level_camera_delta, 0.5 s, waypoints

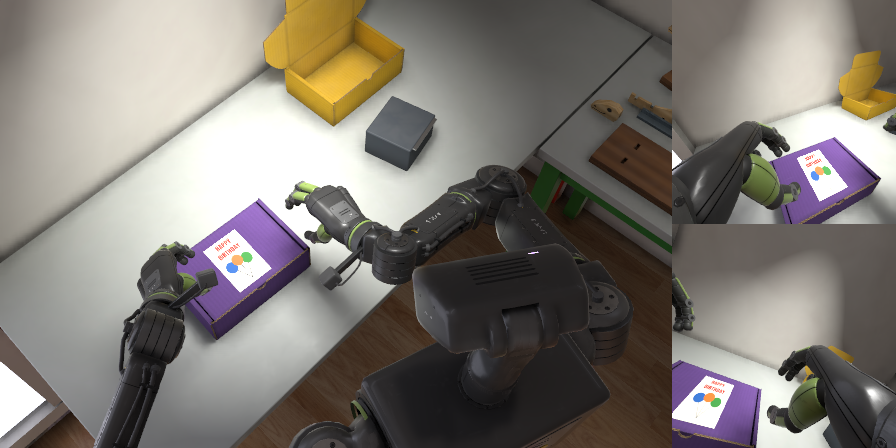R -58 1023 636, -47 81 34, -43 -55 71, 45, tips 15 17 124, 23 77 125, 6 77 126, -10 40 65, -21 39 59. L -235 1026 534, 34 83 45, 62 16 -77, 46, tips 15 -16 124, 23 -77 125, 6 -77 125, -10 -40 66, -21 -39 60. Base. Camera 1234, 0 85 52, 100 0 0

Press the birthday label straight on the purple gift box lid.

done
